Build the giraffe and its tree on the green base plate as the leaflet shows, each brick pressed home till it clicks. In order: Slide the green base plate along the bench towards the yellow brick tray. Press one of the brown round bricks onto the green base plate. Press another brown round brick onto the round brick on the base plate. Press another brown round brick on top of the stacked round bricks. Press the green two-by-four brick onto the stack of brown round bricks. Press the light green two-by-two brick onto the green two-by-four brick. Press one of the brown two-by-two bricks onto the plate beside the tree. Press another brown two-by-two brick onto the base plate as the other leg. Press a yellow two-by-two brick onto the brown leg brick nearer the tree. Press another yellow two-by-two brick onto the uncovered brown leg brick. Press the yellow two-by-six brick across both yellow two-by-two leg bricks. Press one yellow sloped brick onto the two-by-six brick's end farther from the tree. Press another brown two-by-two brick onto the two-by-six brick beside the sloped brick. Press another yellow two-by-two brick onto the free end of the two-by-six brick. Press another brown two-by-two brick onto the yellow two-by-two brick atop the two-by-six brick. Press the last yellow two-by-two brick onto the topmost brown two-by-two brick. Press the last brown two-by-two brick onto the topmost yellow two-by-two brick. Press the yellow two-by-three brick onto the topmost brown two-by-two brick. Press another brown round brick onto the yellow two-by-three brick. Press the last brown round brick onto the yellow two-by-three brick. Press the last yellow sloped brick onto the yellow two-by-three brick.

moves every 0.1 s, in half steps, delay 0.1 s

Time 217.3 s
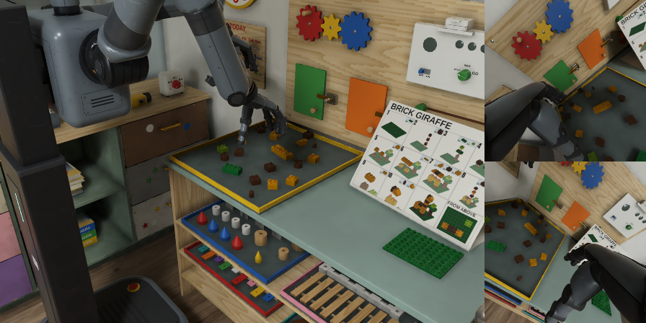C528 R513623526499600500577501564096t517487622i529606624m506607625r482607621e468506461 L501606616500600500423500437096t517513622i529394623m506393625r482393621e404563645

hold
B500500498
B500500492
B499500483
B498500474
R501500496 L501500496 B498500466
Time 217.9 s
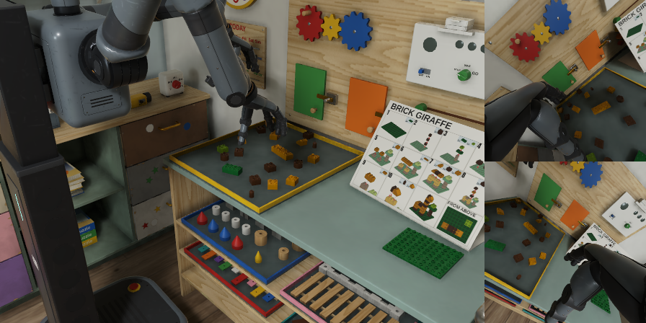C528 R512623522499600499579501561096t517487622i529606623m506607625r482607621e465506457 L504606613500600500421500439096t517513622i529394623m506393625r482393621e408563644

B498500459
B498500453
B497500447
R498500500 L500498498 B497500441
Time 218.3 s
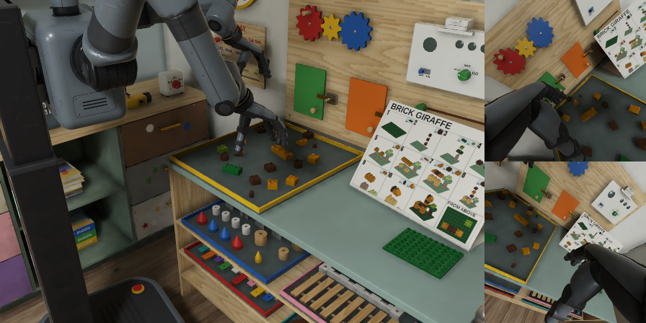C528 R511623505499600500586501551096t517487622i529606623m506607625r482607621e454506447 L513606597500600500414500449096t517513622i529394623m506393625r482393621e424563639

B496500434
B496500429
B496500425
R500498498 L500500498 B496500421
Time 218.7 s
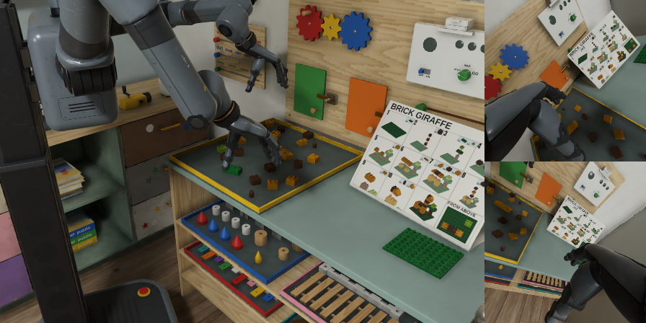C528 R503623481499600500594501533096t517487622i529606623m506607625r482607621e436506434 L524606569500600500406500467096t517513622i529394623m506393625r482393621e445563628

B495500418
B495500416
R498500499 B495500415
B495500415
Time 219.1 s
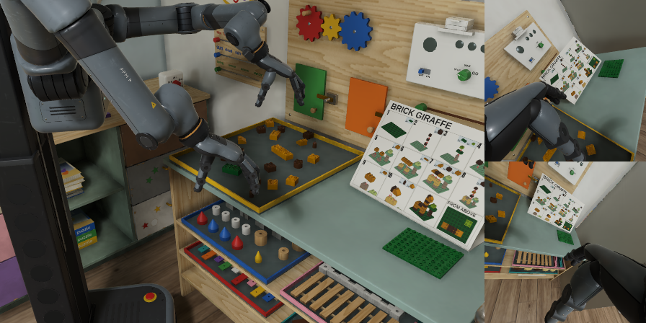C528 R488623453499600500600501509096t517487622i529606623m506607625r482607621e410506424 L529606534500600500400500491096t517513622i529394623m506393625r482393621e467563610

R498500501 B495500415
B496500416
B496500418
B496500421
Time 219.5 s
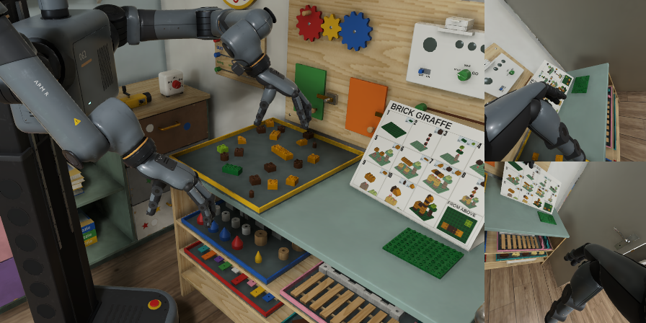C528 R465623429499600500599501484096t517487622i529606623m506607625r482607621e383506420 L525606497500600500401500516096t517513622i529394623m506393625r482393621e485563586

B495500425
B496500429
B496500434
R501500501 L500500503 B497500440
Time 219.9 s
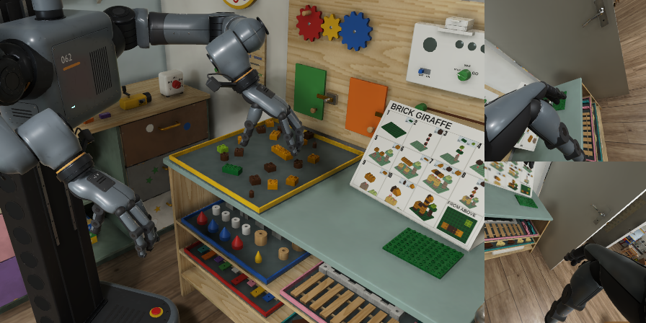C528 R441623413499600500593501463096t517487622i529606623m506607625r482607621e360506422 L515606467500600500407500537096t517513622i529394623m506393625r482393621e494563563

B497500446
B497500453
L502500501 B497500460
R500498503 B498500468
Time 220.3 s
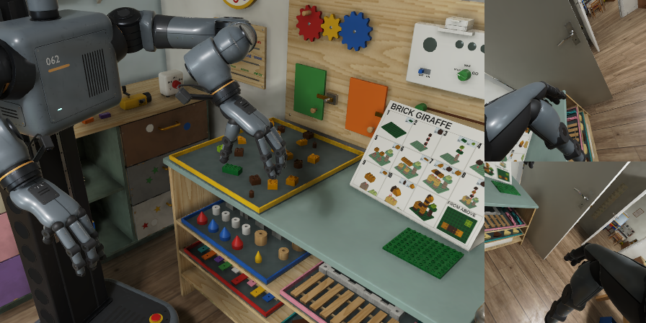C528 R422624406499600501586501449096t517487622i529606623m506607625r482607621e344506427 L503606447500600500414500551096t517513622i529394623m506393625r482393621e498563547

B499500476
L503500502 B499500484
R504500500 B499500492
L502500504 B503500503
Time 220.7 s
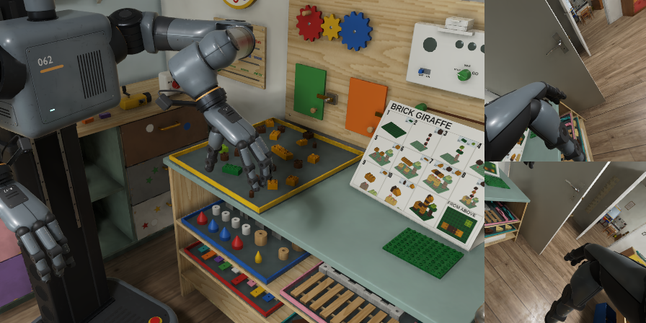C528 R414623404500600501583501444096t517487622i529606623m506607625r482607621e339506429 L498606440500600500418500557096t517513622i529394623m506393625r482393621e499563541

B511500516
B522501533
R508502498 L508504498 B532502549
B541502561
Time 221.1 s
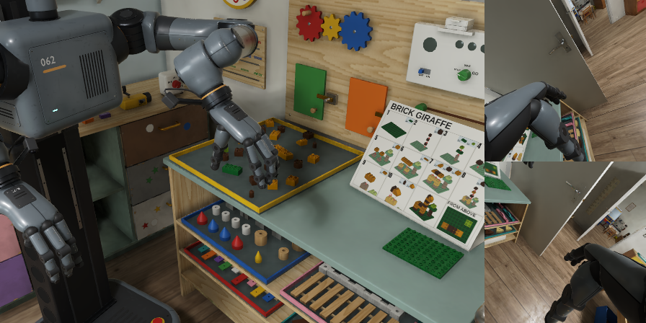C528 R425623403500600500586500448096t517487622i529606624m506607625r482607621e354506422 L507606444501600500415500552096t517513622i529394623m506393625r482393621e504563546

R510502500 L510504503 B547503567
B551504573
B552504575
B551504571
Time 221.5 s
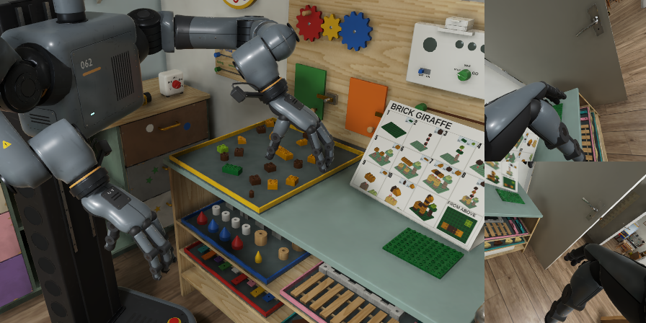C528 R468623405499600501594501467096t517487622i529606623m506607625r482607621e395506409 L539606462500600500406500533096t517513622i529394623m506393625r482393621e515563562

B547503564
B540503556
L496498501 B532502543
L493496500 B522501529
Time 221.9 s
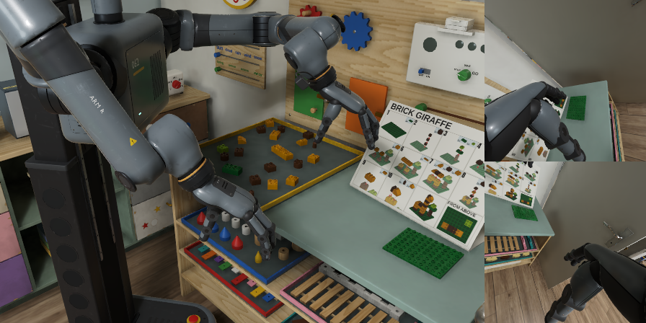C528 R506624415499600500599501485096t517487622i529606623m506607625r482607621e430506404 L566607484499600500401499515096t517513622i529394623m506393625r482393621e521563577

L492496498 B511501512
R491498496 L493496495
hold
hold
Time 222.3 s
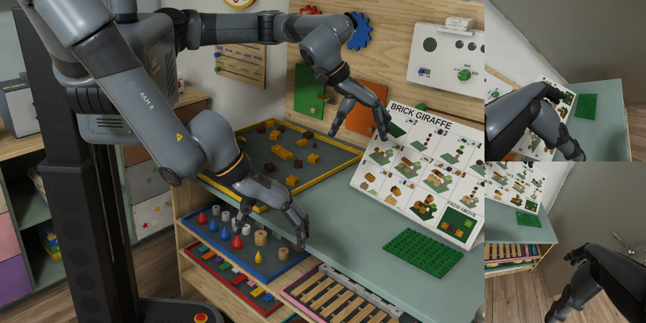C528 R513623417499600500599501489096t517487622i529606623m506607625r482607621e434506404 L570606488500600500401500512096t517513622i529394623m506393625r482393621e523563578

hold
hold
B500500500 E504500
E520500
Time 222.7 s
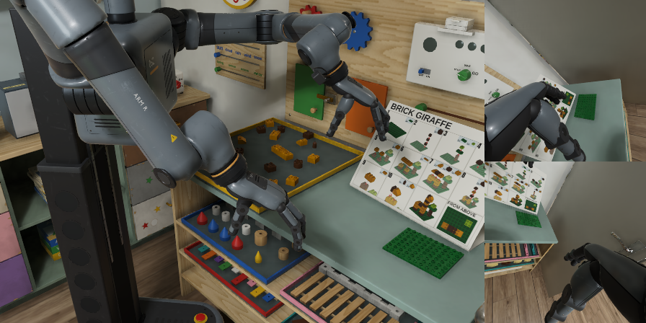C528 R512623417499600500599501489096t517487622i529606623m506607625r482607621e434506404 L570606488500600500401500512096t517513622i529394623m506393625r482393621e523563578

E549500
E583500
E614501
E635501
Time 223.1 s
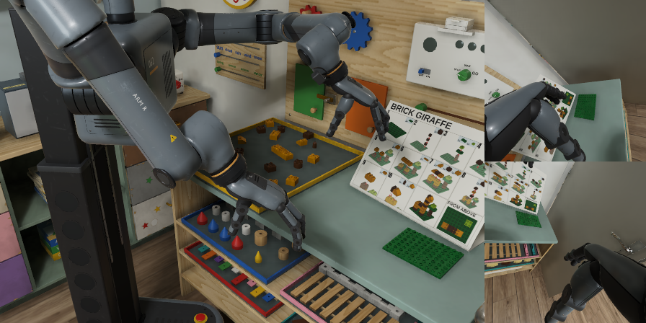C528 R512623417499600500599501489096t517487622i529606623m506607625r482607621e434506404 L569606488500600500401500512096t517513622i529394623m506393625r482393621e523563578

E644501
E641500
E625500
E597500
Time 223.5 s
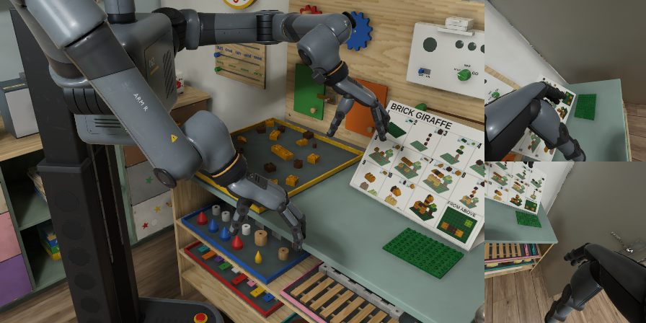C528 R512623417499600500599501489096t517487622i529606623m506607625r482607621e434506404 L569606488500600500401500512096t517513622i529394623m506393625r482393621e523563578

E561500
hold
hold
hold
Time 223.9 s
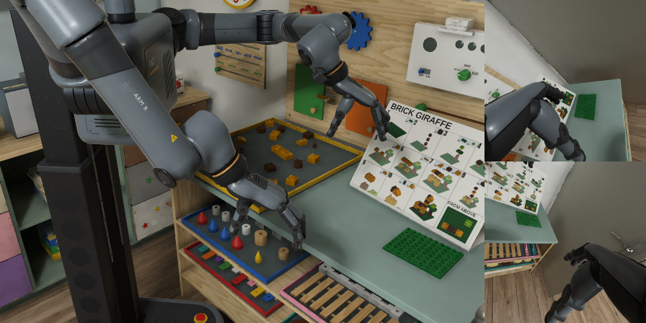C528 R512623417499600500599501489096t517487622i529606623m506607625r482607621e434506404 L569606488500600500401500512096t517513622i529394623m506393625r482393621e523563578

hold
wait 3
L499498497497500501500
L499496487493498500500
L497490475486496500500e502490497
